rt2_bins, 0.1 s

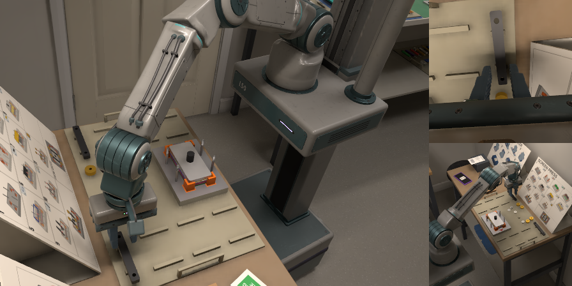R 681 243 51, 1 0 -100, 99 -12 1, 26. Base. Camera 878 689 746, -49 -57 -66, -83 54 14

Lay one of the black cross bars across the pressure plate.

0 129 128 123 128 128 128 194 128 128 128
